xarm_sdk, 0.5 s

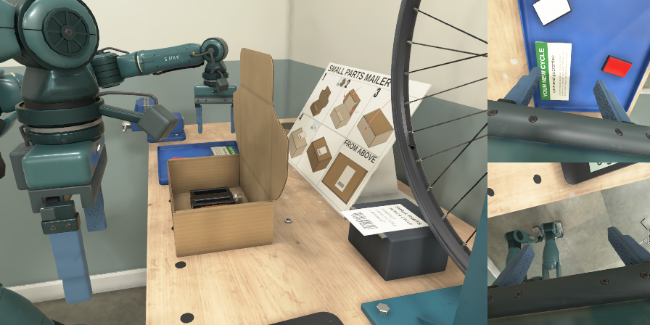R 352 -328 159, 0 0 -100, 0 -100 0, 110. L 590 300 100, -1 0 -100, -98 19 1, 79. Base. Camera 431 -673 373, 22 91 -36, 97 -24 0
right.set_servo_cartesian([351.6, -327.7, 159.0, -180.0, 0.0, 0.0])
right.set_gripper_position(850)
left.set_servo_cartesian([589.9, 299.8, 100.1, 179.6, -0.3, -101.0])
left.set_gripper_position(610)
base.move(0.0, 0.0, 0.0)

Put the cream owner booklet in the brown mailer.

right.set_servo_cartesian([351.3, -327.8, 159.3, -180.0, 0.0, 0.0])
left.set_servo_cartesian([618.8, 333.2, 93.4, 180.2, -0.1, -90.6])
base.move(-0.1, 0.1, 0.0)
